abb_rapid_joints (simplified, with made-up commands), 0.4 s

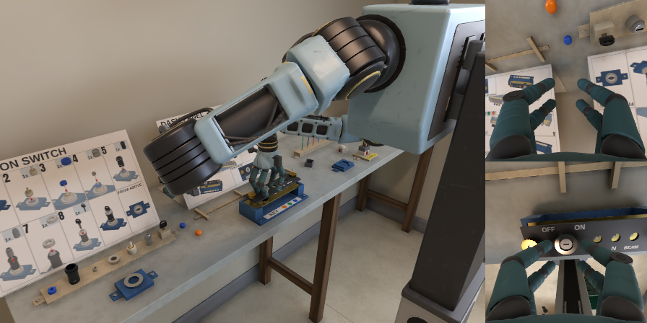R joints 22 -3 -43 78 15 -98 137, 412 2 906, -5 0 -100, -7 -100 1, 38, tips 18 -27 131, 19 28 131, -19 25 131, -19 -25 131. L joints 39 55 -67 98 40 -46 -53, 541 240 951, 52 -15 -84, 26 96 0, 31, tips 18 24 131, 19 -24 131, -19 -24 131, -19 24 131. Torso joints 877. Base. Camera -204 710 1454, 65 -63 -44, -69 -72 1
T_ROB_R: MoveAbsJ [22.4,-3.2,-42.7,77.5,14.9,-98.4,137.0], v10, fine, tool0;
T_ROB_R: g_MoveTo 38.4;
T_ROB_R: Set_thumb [18.3,-27.1,130.7];
T_ROB_R: Set_index [18.6,27.5,131.0];
T_ROB_R: Set_middle [-18.6,25.2,130.7];
T_ROB_R: Set_ring [-18.6,-25.0,130.6];
T_ROB_L: MoveAbsJ [39.2,54.9,-67.2,98.2,39.5,-45.8,-53.1], v10, fine, tool0;
T_ROB_L: g_MoveTo 31.1;
T_ROB_L: Set_thumb [18.1,23.6,131.2];
T_ROB_L: Set_index [18.6,-23.7,131.2];
T_ROB_L: Set_middle [-18.6,-23.5,130.8];
T_ROB_L: Set_ring [-18.6,23.6,131.0];
Set_torso [876.8];
Set_base [0.0,0.0,0.0];

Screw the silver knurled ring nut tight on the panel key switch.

T_ROB_R: MoveAbsJ [30.8,4.9,-55.4,78.0,27.4,-95.9,88.1], v150, fine, tool0;
T_ROB_R: g_MoveTo 38.2;
T_ROB_R: Set_thumb [18.3,-26.8,130.7];
T_ROB_R: Set_index [18.6,27.8,131.2];
T_ROB_R: Set_middle [-18.6,27.2,130.7];
T_ROB_R: Set_ring [-18.6,-27.0,130.6];
T_ROB_L: MoveAbsJ [39.2,54.9,-67.2,98.2,39.5,-45.7,-53.1], v10, fine, tool0;
T_ROB_L: g_MoveTo 31.4;
T_ROB_L: Set_thumb [18.1,23.4,131.2];
T_ROB_L: Set_index [18.6,-24.2,131.2];
T_ROB_L: Set_middle [-18.6,-23.3,130.8];
T_ROB_L: Set_ring [-18.6,23.7,130.9];
Set_base [0.0,-0.1,0.0];
